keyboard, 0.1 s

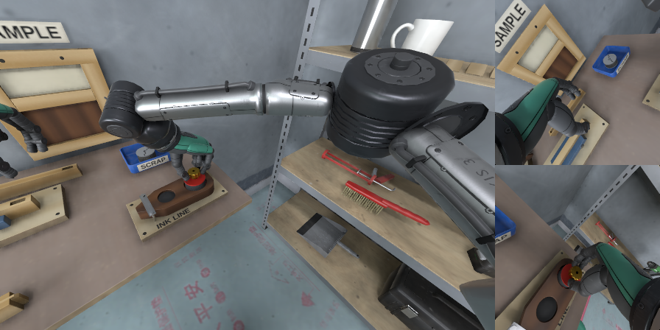R -113 317 343, 0 100 -1, 63 1 78, 26, tips 16 25 125, 25 66 126, 6 67 126, -10 42 56, -22 42 51. L -402 237 271, 0 100 0, 23 0 -97, 60, tips 15 -9 124, 23 -84 126, 6 -84 125, -10 -40 66, -21 -39 59. Base. Camera 394, 5 64 77, 100 -7 0

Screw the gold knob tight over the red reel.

R> q13 z5 thumb 0 -2 0 index 0 2 0 middle 0 2 0
